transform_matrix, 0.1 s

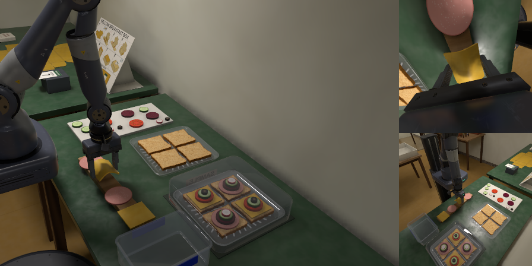R 300 -88 858, 0 0 -100, -100 -6 0, 68. Base. Camera -27 -1044 1599, 51 69 -51, 83 -56 6
matrix: 0.063 -0.998 -0.004 0.300 -0.998 -0.063 0.002 -0.088 -0.002 0.003 -1.000 0.858; gripper: 0.068
base: 0.000 0.000 0.000

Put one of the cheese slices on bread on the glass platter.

matrix: 0.059 -0.998 -0.004 0.315 -0.998 -0.059 0.002 -0.083 -0.002 0.004 -1.000 0.859
